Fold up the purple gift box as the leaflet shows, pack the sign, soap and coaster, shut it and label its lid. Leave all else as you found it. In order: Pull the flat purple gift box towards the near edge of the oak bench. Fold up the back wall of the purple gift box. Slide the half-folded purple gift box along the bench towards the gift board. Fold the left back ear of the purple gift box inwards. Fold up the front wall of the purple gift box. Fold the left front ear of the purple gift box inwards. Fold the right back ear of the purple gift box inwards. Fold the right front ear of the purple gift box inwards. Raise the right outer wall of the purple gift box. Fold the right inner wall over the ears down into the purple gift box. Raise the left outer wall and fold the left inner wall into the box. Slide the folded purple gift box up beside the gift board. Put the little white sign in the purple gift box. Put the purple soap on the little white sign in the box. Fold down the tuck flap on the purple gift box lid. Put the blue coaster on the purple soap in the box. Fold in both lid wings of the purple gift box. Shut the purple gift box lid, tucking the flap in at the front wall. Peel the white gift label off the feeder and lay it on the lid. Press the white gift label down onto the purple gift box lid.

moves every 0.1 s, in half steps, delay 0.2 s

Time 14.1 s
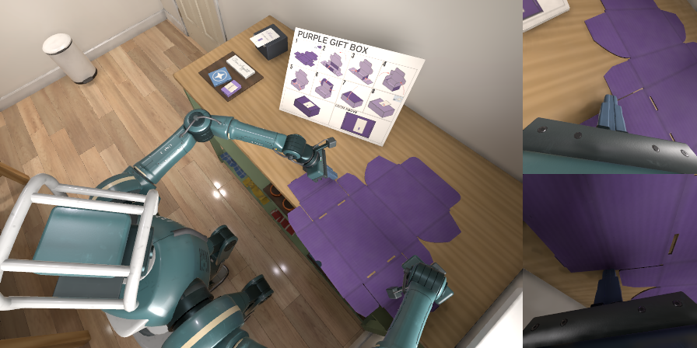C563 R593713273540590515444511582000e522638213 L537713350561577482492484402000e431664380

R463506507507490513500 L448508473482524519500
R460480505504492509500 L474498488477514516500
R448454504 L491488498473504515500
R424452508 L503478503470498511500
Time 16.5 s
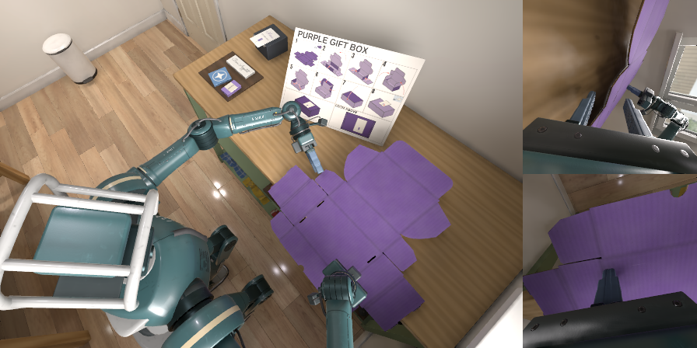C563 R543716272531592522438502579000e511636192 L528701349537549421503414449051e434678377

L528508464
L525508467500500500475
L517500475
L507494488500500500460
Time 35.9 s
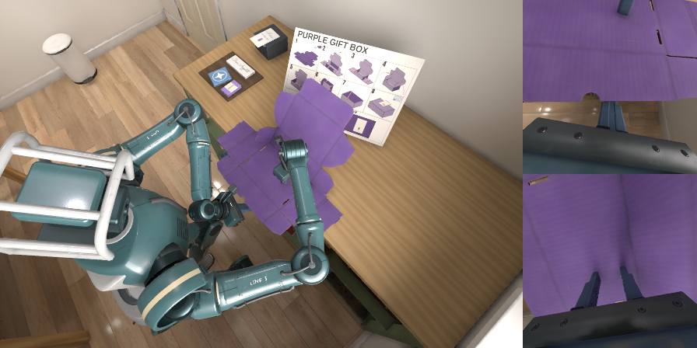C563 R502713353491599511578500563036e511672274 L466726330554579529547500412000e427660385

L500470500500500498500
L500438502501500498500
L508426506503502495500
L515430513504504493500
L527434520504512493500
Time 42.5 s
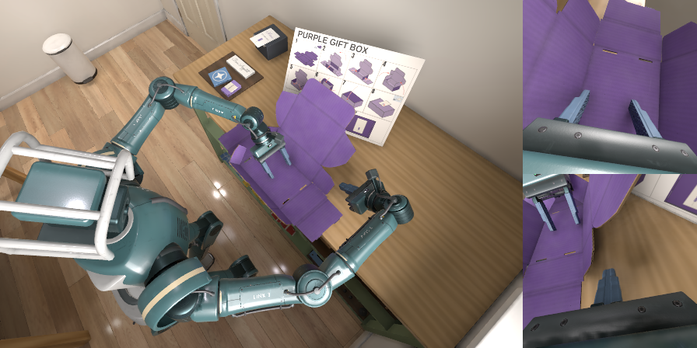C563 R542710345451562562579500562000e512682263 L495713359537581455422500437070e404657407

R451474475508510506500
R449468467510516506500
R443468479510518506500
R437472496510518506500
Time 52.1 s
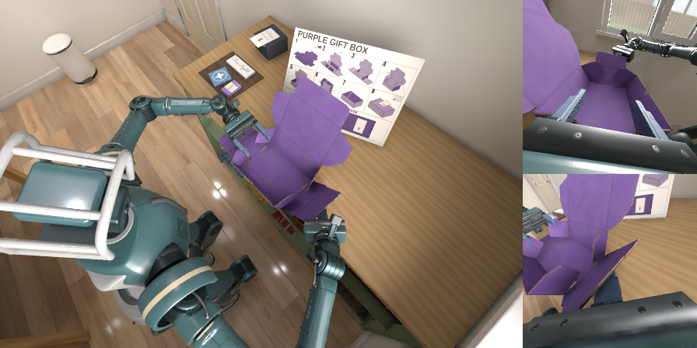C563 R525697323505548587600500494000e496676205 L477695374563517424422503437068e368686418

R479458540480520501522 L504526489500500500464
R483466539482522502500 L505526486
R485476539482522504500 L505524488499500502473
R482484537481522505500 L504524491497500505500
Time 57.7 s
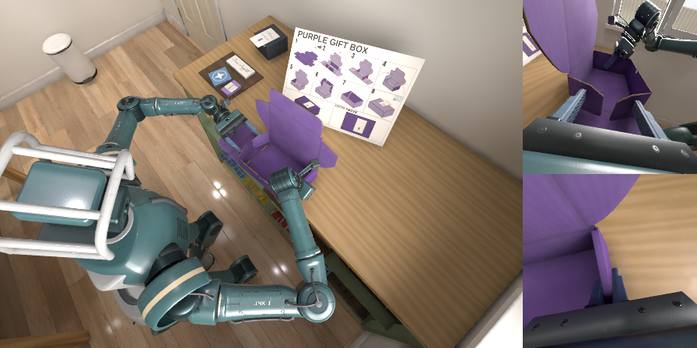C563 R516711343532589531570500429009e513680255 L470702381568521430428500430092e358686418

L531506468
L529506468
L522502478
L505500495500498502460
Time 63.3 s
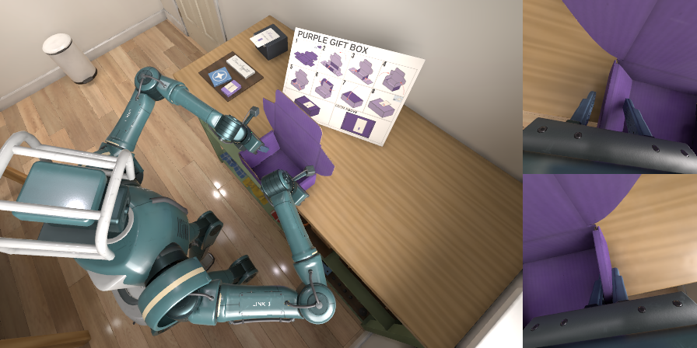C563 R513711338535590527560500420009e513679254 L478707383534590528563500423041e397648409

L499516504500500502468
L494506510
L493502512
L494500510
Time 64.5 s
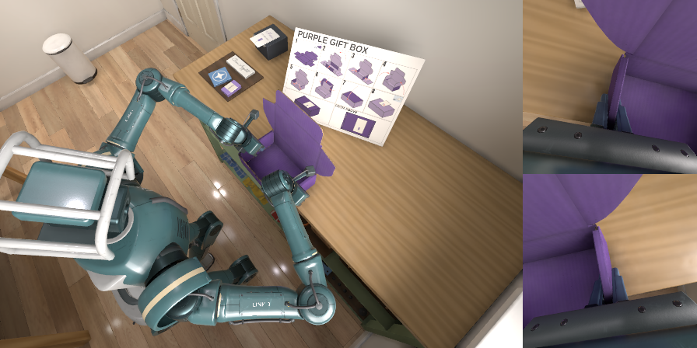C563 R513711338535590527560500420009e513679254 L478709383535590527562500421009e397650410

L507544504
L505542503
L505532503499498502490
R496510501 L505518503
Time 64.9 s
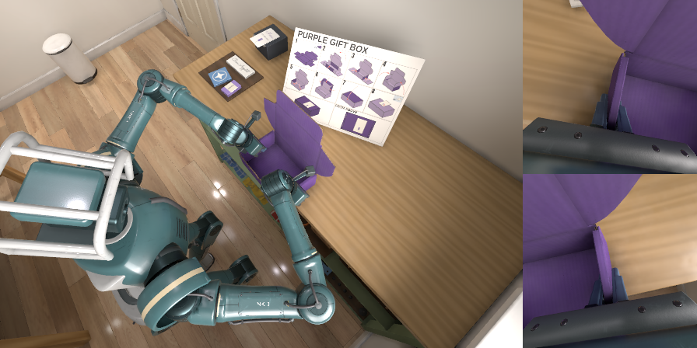C563 R513711338536590526559500419009e513679254 L479711384535590527560500420010e397651410

R497506503 L503508505
R489504515 L495506514500496500500
R480504527498492500500 L486504526
R473504535 L477504532500494500500
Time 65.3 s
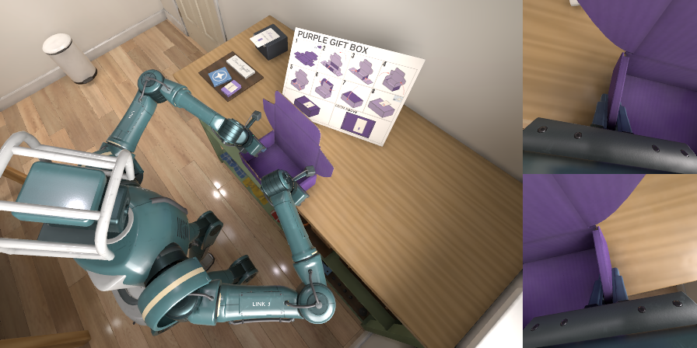C563 R513711339536590526560500420009e513679255 L478711384535590527560500420009e396651410

R473504535500492502500 L477504532
R473504535500492502500 L477504532500494500500
R475504533500492502500 L478504530500494500500
R481504523 L486504520
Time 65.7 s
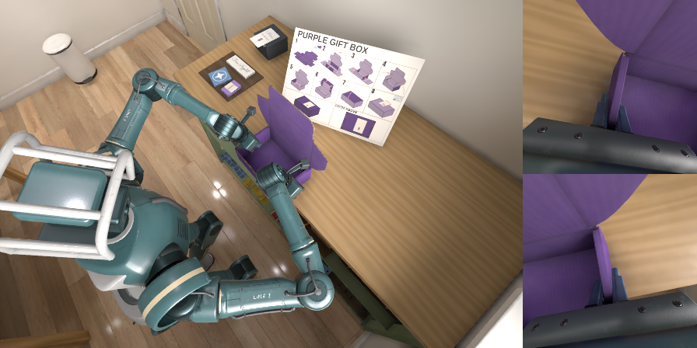C563 R508711346535590527561500421009e513679263 L473711390535590527562500421009e390652413

L496504509
hold
hold
B501501500
B504506500
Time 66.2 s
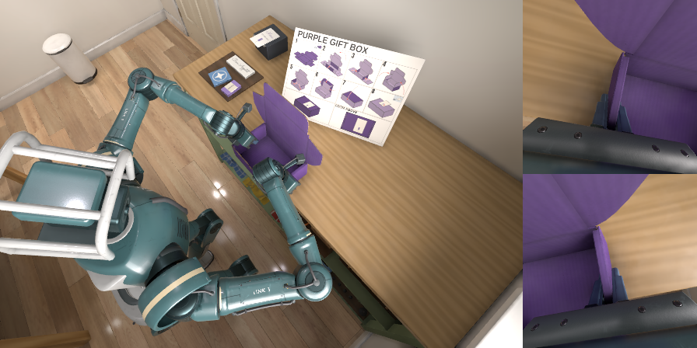C563 R507711348535590527562500421009e513679266 L471711393534590528562500422009e387652414

B508513500
B513520500
B517525500
B520530500
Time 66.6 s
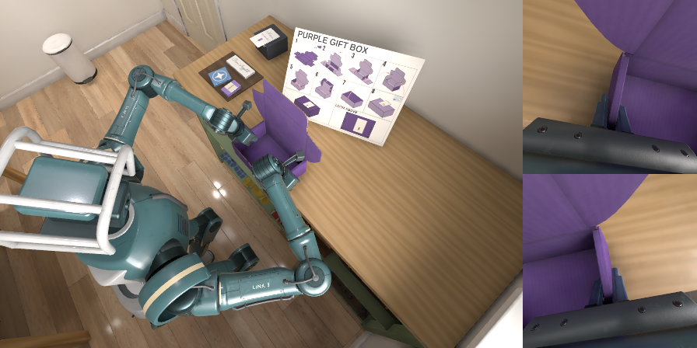C563 R506711355535590527562500421009e512679271 L470711400534590528562500422009e386652420

B521533499
B523535499
B523535500
B522533500
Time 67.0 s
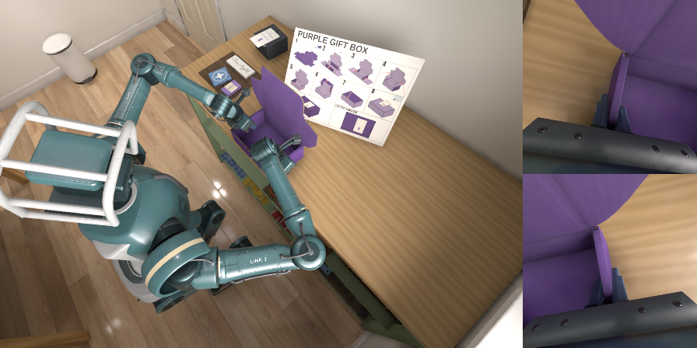C563 R504711370535590527562500421009e510679287 L469711414534590528562500422009e385652436

B520531500
B518527500
B514522500
B510516499
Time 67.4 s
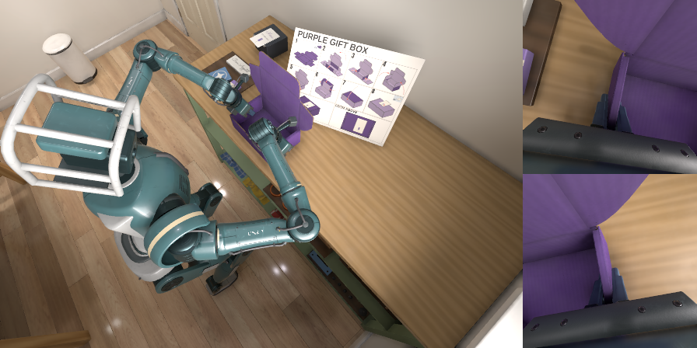C563 R502711387535590527562500421009e508679303 L467711432534590528562500422009e383652452

B506509499
hold
hold
hold
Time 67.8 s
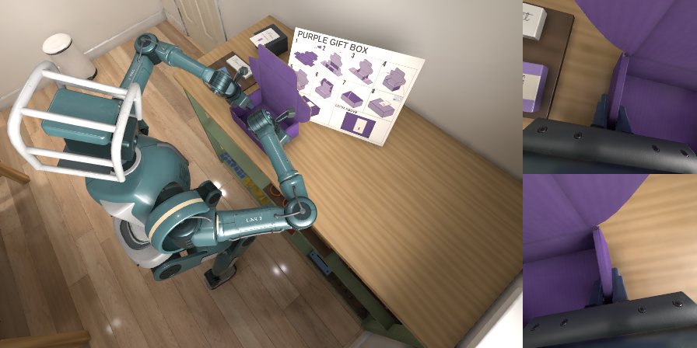C563 R502711391535590527562500421009e508679308 L466711436534590528562500422009e383652457

hold
R500498500500500500525 L500498500500500500525
R500496498 L500496498
R500494498 L498494499
R495488497500500502500 L495486495500502500500
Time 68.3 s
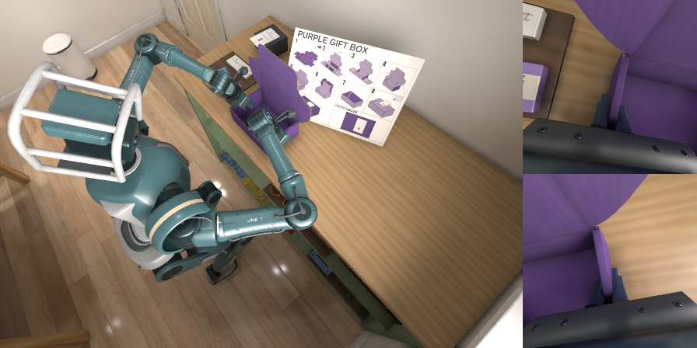C563 R502710391535590527561500421014e508679308 L466711436534590527562500421014e382652457

R490472492501508512500 L487462489501514504500
R482456486502518524500 L477440483500528510500
R479448482504524532500 L471430482501536512500
R482446484504524532500e504472491 L468434487501538512500
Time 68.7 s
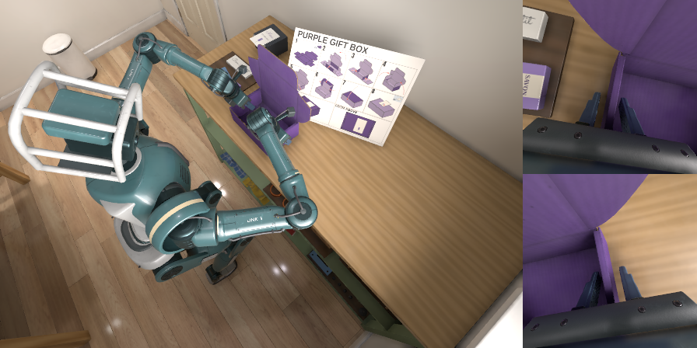C563 R499705389528592526556506417034e508677308 L463704433534591524553503416034e380649457

R488448482503524530500e505462485 L464446503501538512500
R491448481503524530500e504464483 L458458520501538514500
R497450480502524533500e503466479 L454474540501538514500e472498503
R506452480502524533500e502470475 L451484553501538512500e441510510
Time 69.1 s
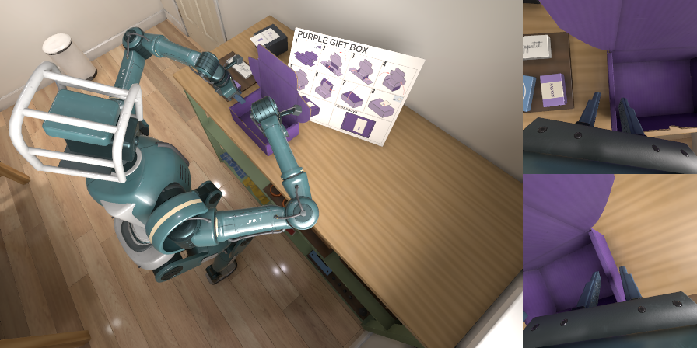C563 R496695386513596525540518410034e509670306 L457693433532593517531506405034e371645458

R515452478504524532500 L449492562500538510500
R521454476503524530500 L447494564501536512500
R525452476503524530500 L458494564501536514500
R525454476504524532500 L468498565503538514540
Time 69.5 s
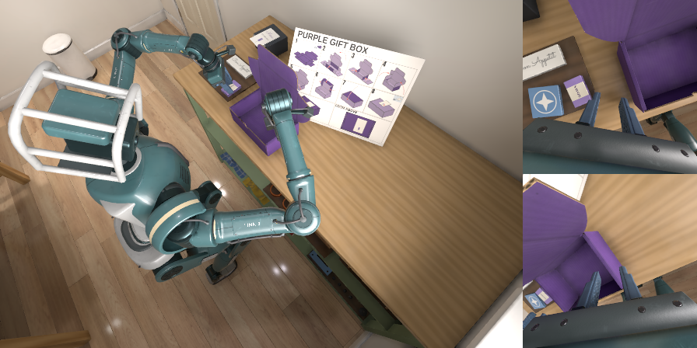C563 R498684381495596527518528406034e509666301 L446689444527596509503509400034e359649460

R526454479504524532500 L479500569503538512540
R527456483503524530500 L490502570501538512540
R524456488503524530500 L503506573501538512532
R521458495503524530506 L514510575503538514500
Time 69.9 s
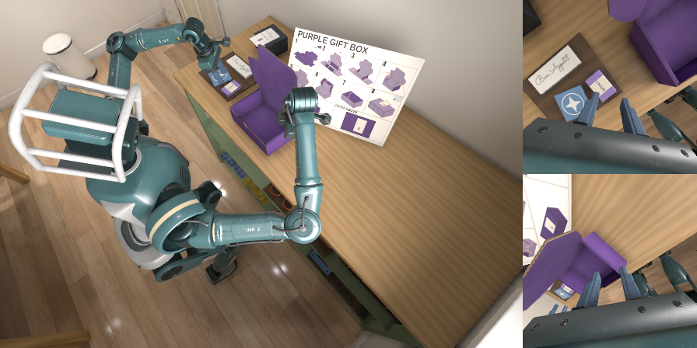C563 R503674376478592532494532405034e509664297 L440689458520598504475509403047e356651461

R522460505504524532500 L520512575503538514500
R520460514504524532500 L524512576503538512500
R517462521503524530500 L527512578503538512500
R515464527503524530500 L527510578503538512500
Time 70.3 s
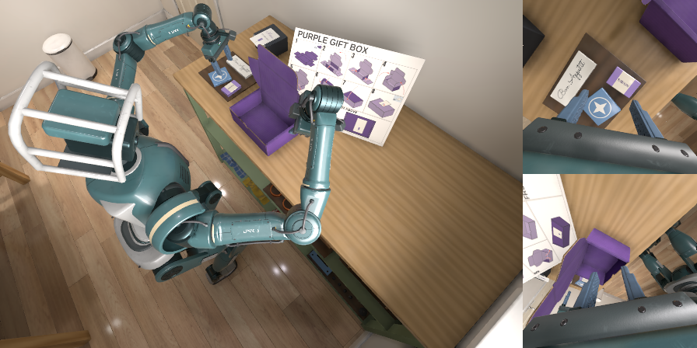C563 R509663376462583541468529410040e509663298 L444691476510599500446505416075e366652461

R515466536503524530500 L527510578503538512500
R514468542503524530500 L524510573503534512500
R511468545503524530500 L515508546504522507500
R511468547503524530500
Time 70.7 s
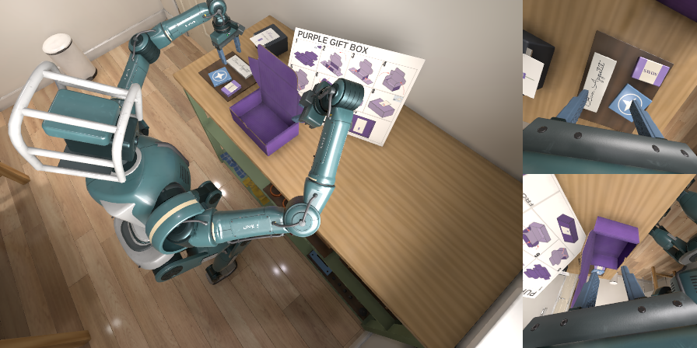C563 R512657382453574549449523417040e508661304 L449693491502600499427501431075e384652457

R511468547505524530500 L501500504502502500500
R512468549505524530500
R512468549503524530500
R511468547503524530500
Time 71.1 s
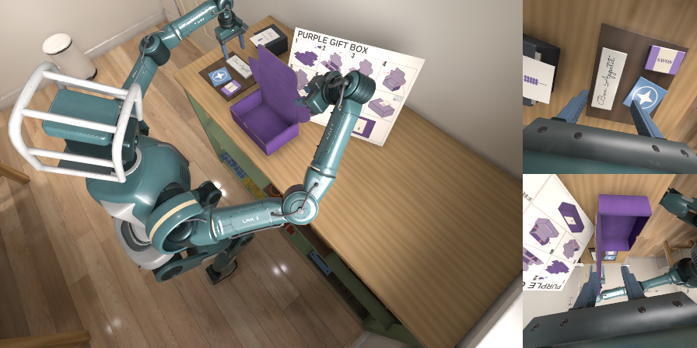C563 R514650392447561559432511428040e507659311 L450694495500600500423500436075e387653456

R507478531503516520500
hold
hold
R500500500
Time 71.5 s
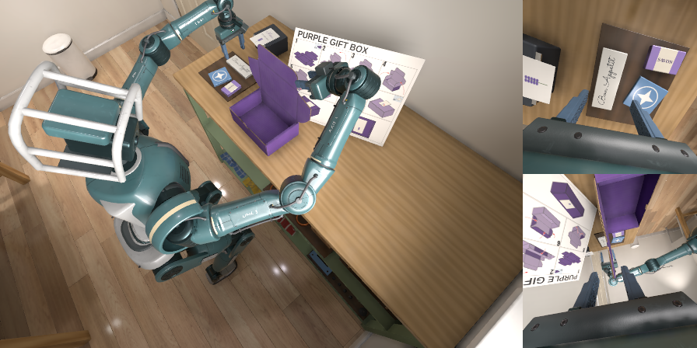C563 R516644400446550568422499438040e506658315 L450694495500600500423500437075e387653456

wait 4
R498500499 L498498499
hold
hold
hold
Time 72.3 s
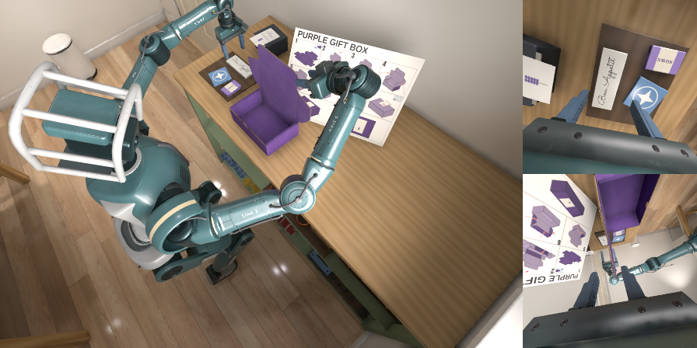C563 R516644400446550567422500437040e506658314 L450693494500600500423500436075e387652456

L520532487
L535566473500502500500
L529582477
L514574488
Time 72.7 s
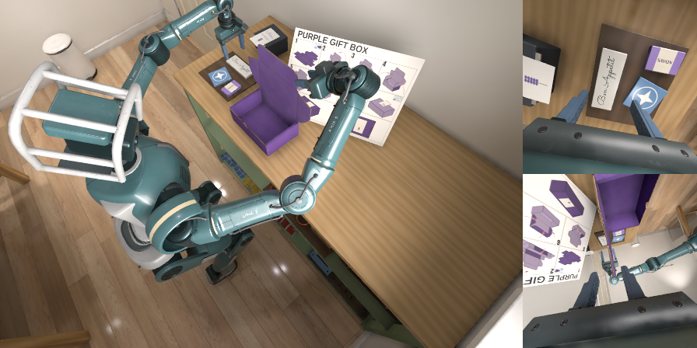C563 R516644400446550568422500437040e506658314 L452698493500600500423500437075e388655456

L503552497e499514504
L501528498500500500474e496502501
L500510500e496504501
L498506500e496504501
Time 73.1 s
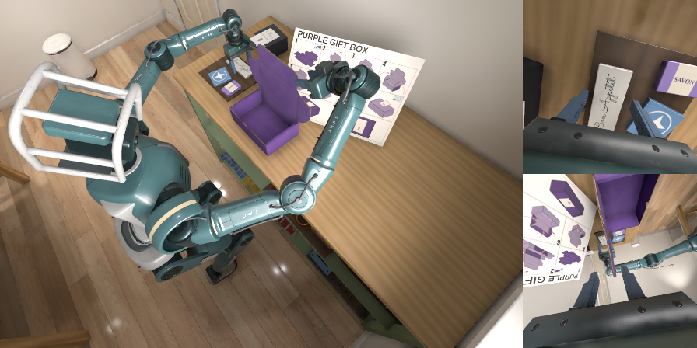C563 R516644400446550567422500437040e506658314 L455711490500600500422500437073e388659457

Le498502500
hold
hold
L500500500500500500494
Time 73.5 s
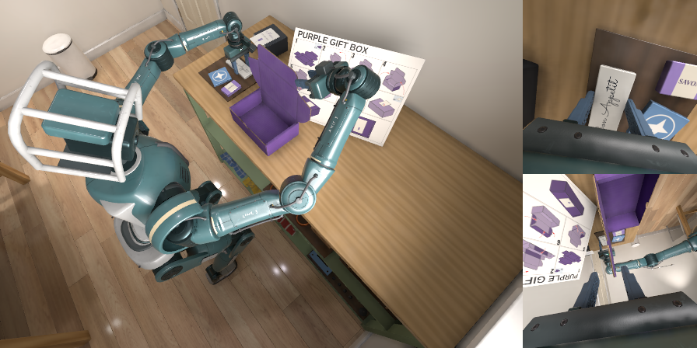C563 R516644400446550568422500437040e506658314 L455712490500600500422500437054e388660457

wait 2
L500470498
L496442491
L479434462
L459448434
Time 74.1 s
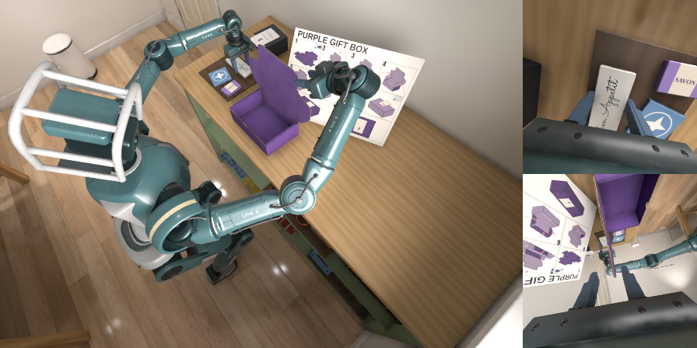C563 R516644400446550567422500437040e506658314 L455706489500600500422500437054e387657457

L447456418
L444462413
L446464410
L451464407
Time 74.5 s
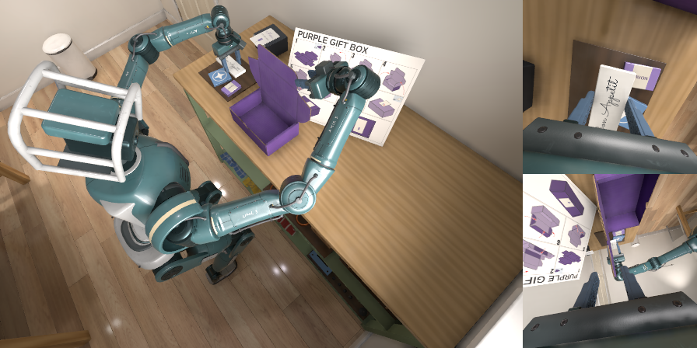C563 R516644400446550567422500437040e506658314 L445696474501600501422501437054e371653460

L474470401e475480498
L504480398e509480494
L536490401e543480490
L556498408e564482485
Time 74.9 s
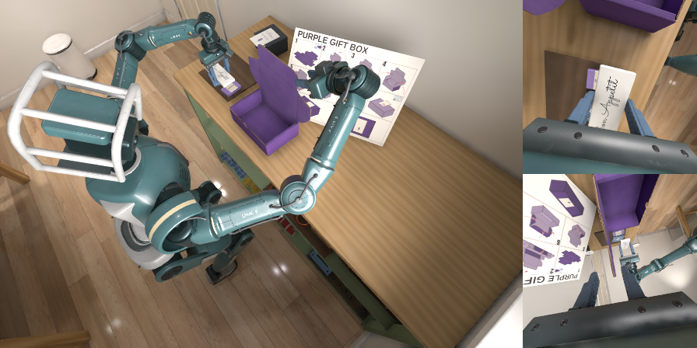C563 R516644400446550567422500437040e506658314 L440690451500600501422501437054e366649460

L565502412e575486480
L567502412e580488475
L567502412e579486469
L567502410e581486462
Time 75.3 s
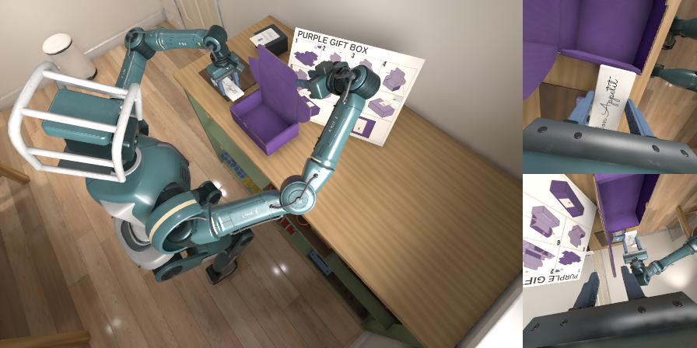C563 R516644400446550567422500437040e506658314 L454690432500600500422500437054e381646456

L567502412e580490456
L570502415e581492450
L574508421
L575516428
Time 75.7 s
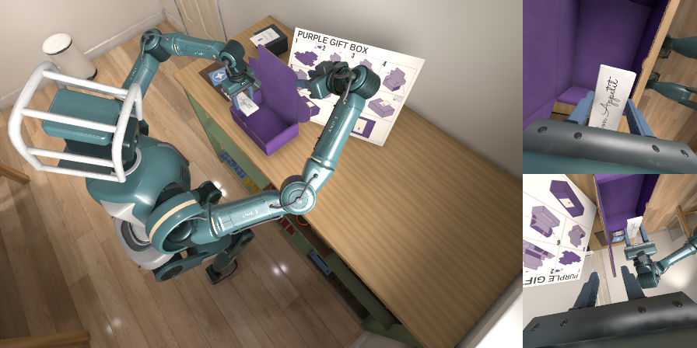C563 R516644400446550567422500437040e506658314 L469691414499600500422500437054e398643447

L560542451
L539568472
L519586491
L508586500
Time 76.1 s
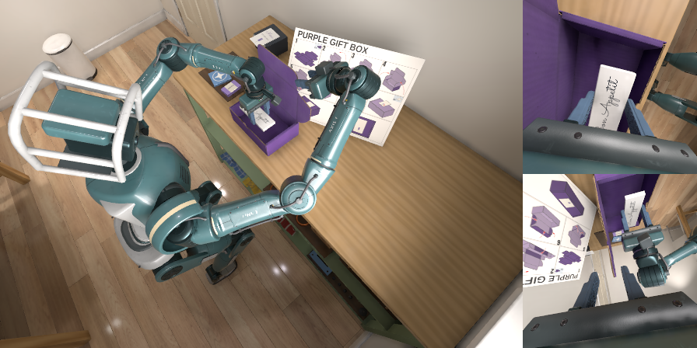C563 R516644400446550568422500437040e506658314 L479699405499600500422500437054e412647437

L500564502
L499538502
L500518502
L500508500500502500515
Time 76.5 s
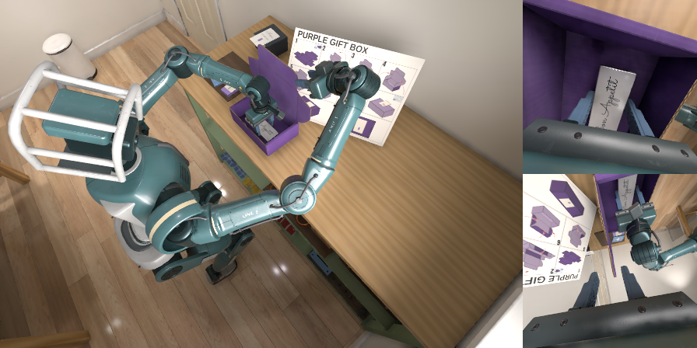C563 R516644400446550567422500437040e506658314 L480713405500600500422500437054e413654439

L500500500
L500498500
L500494500
hold
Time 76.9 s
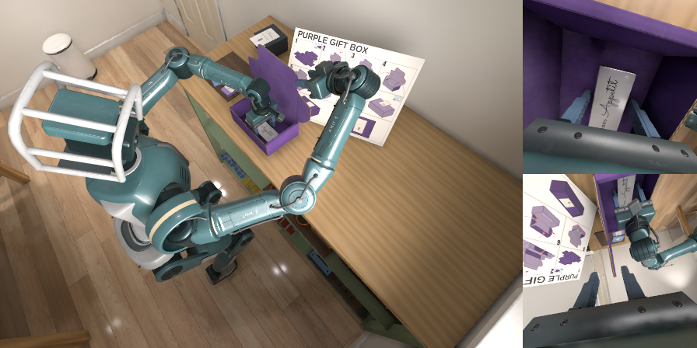C563 R516644400446550567422500437040e506658314 L480713405500600500422500438069e413654439

hold
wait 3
L499464502
L497426505
L488402511
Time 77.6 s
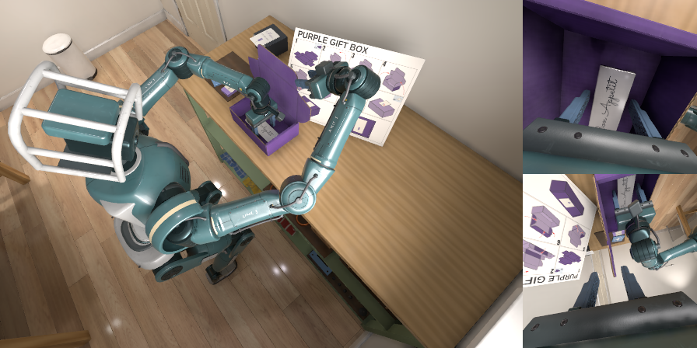C563 R516644400446550567422500437040e506658314 L480711405500600500422500438069e413653438

L478406520
L461428542
L446456564e438476542
L437478579
